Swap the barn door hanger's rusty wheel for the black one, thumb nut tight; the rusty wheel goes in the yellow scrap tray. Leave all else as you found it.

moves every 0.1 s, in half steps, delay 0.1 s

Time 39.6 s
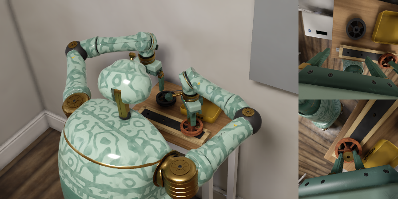C541 R516802565500600500465500594029e559749506 L475786608500600500580500440110e404741614

R499498498502392499500
R499498498502392499500
R499498498500392500500
R499498498500392500500
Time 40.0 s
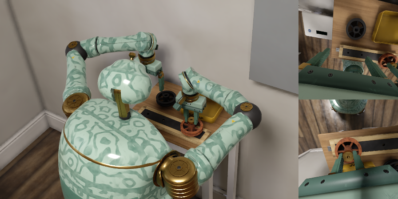C541 R516802565500600500407500536029e558744506 L475786608500600500580500440110e404741614

R499498498501390502500
R499498498501392502500
R499498498501392502500
R499498498501390502500
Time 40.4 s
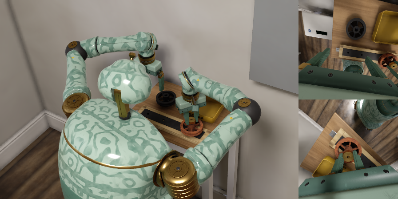C541 R516802565500600500410500455029e557739506 L475786608500600500580500440110e404741614

R499498498501392502500
R499498498500392500500e499492498
R499498498500392500500
R499498498501392502500
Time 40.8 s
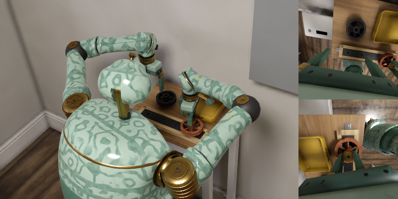C541 R516802565500600500473500404029e556736506 L475786608500600500580500440110e404741614

R499498498501392502500
R499498498500390500500
R499498498502392499500
R499498498501392502500
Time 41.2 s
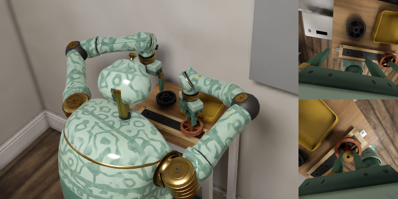C541 R516802565500600500554500416029e556733506 L475786608500600500580500440110e404741614

R499498498500416500500
R499498498502462499500
hold
hold
